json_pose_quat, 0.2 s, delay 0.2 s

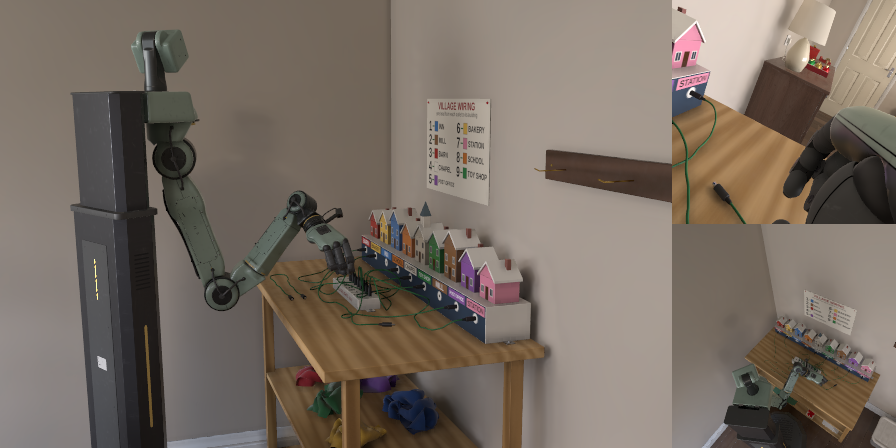R 354 -400 124, 11 -33 -94, -44 -86 25, 11, tips 22 35 128, 24 78 131, 8 52 89, -13 48 80. Base. Camera -1096 -1793 613, 70 69 -17, 70 -71 -2
{"arm": {"position": [0.354, -0.400, 0.124], "rotation": [0.153, 0.960, -0.214, 0.092], "gripper": 0.011, "thumb": [0.022, 0.035, 0.128], "index": [0.024, 0.078, 0.131], "middle": [0.008, 0.052, 0.089], "ring": [-0.013, 0.048, 0.080]}, "base": [0.000, 0.000, 0.000]}

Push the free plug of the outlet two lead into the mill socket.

{"arm": {"position": [0.345, -0.475, 0.058], "rotation": [0.095, 0.904, -0.358, 0.211], "index": [0.023, 0.079, 0.131], "middle": [0.007, 0.053, 0.089]}}
